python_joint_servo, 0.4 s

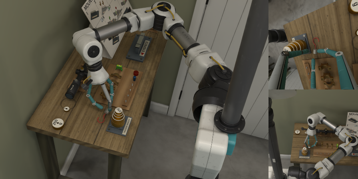R joints 103 51 -98 101 -72 94 -87, 449 -172 49, -27 7 -96, 69 -68 -24, 36, tips 0 -24 199, 21 12 200, -21 12 200. Torso joints 268. Camera 179 623 1092, 13 -66 -74, -96 -28 8
arm.servo_j([1.800, 0.884, -1.711, 1.762, -1.256, 1.640, -1.510])
arm.gripper.move(0.036)
arm.move_thumb(0.000, -0.024, 0.199)
arm.move_index(0.021, 0.012, 0.200)
arm.move_middle(-0.021, 0.012, 0.200)
torso.move(0.268)

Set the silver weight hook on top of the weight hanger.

arm.servo_j([1.791, 0.886, -1.715, 1.765, -1.266, 1.628, -1.512])
arm.move_thumb(0.000, -0.024, 0.200)
arm.move_middle(-0.022, 0.012, 0.200)
